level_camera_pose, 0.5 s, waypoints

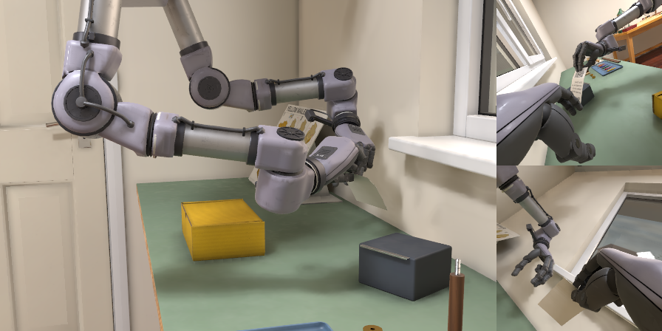R 190 192 1082, 60 51 62, 35 -86 37, 0, tips 15 40 123, 21 54 125, 5 52 125, -12 41 61, -27 39 55. L 207 240 1258, -17 95 -26, -28 21 94, 62, tips 15 -8 124, 24 -86 125, 5 -85 125, -11 -40 66, -27 -38 59. Base. Camera 1180, 0 16 99, 100 1 0
R548548520560551562535414537000t500500500i500500500m500500500r500500500l500500500 L552560564483595474472521594062t500500500i500500500m500500500r500500500l500500500 B500500500

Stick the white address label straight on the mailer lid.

R544550543555548568530412537001t500502499i500499500m500499500 L552560564483595474472521594063i500499499l500500499
